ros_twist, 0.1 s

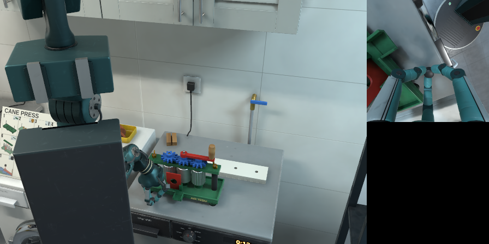R 311 -190 880, 0 0 -100, -3 100 0, 14, tips 0 -13 151, 15 8 152, -15 8 151. Base. Camera -782 -109 1929, 83 -16 -54, -20 -98 -2

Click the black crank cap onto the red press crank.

twist: {linear: {x: 0.004, y: -0.013, z: 0.208}, angular: {x: 0.00, y: 0.00, z: 0.00}}
gripper: {position: 0.024}
thumb: {thumb_x: 0.000, thumb_y: 0.000, thumb_z: 0.000}
index: {index_x: 0.000, index_y: 0.000, index_z: 0.000}
middle: {middle_x: 0.000, middle_y: 0.000, middle_z: 0.000}
cmd_vel: {linear: {x: 0.000, y: 0.000}, angular: {z: 0.00}}
